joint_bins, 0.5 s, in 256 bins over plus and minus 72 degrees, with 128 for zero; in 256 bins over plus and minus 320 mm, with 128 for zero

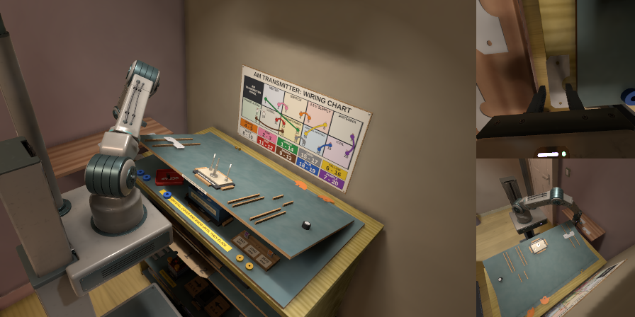R joints -41 60 31 89 -42 42 90, 330 500 841, 0 0 -100, 2 -100 0, 37. Torso joints 594. Base. Camera -189 -739 1700, 59 58 -56, 73 -68 7

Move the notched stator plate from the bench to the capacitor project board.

128 130 127 127 128 127 128 86 128 128 128 128
